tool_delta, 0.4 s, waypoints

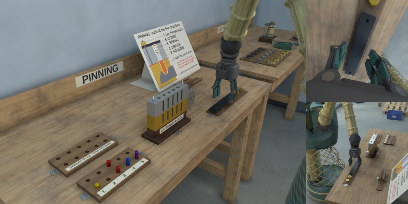R 307 514 1042, 1 100 0, 77 -1 -64, 62. Camera 564, 0 46 89, 100 1 0

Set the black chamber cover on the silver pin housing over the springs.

R500501502500500500500
